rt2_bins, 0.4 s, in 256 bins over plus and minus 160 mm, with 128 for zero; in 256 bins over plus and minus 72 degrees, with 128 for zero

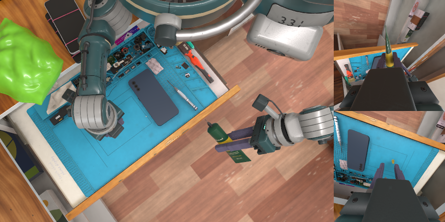R 376 -366 93, -3 3 -100, 84 -55 -4, 29. L 383 -96 116, 19 -64 -74, 85 -28 45, 20. Camera 474 -230 886, -19 -1 -98, -13 99 1

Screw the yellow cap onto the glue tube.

0 131 119 108 126 126 132 161 137 122 133 126 140 144 214
